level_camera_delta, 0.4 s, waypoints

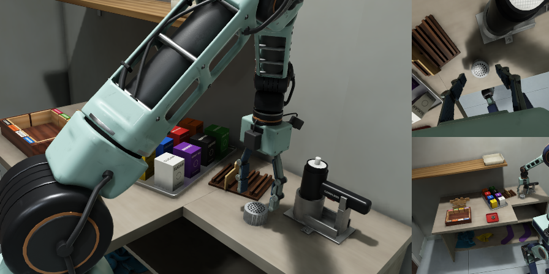R 145 484 781, 0 100 -1, 66 0 -75, 84. Base. Camera 556, 2 41 91, 100 -5 0

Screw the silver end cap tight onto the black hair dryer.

R500542501500500500487 B500500500
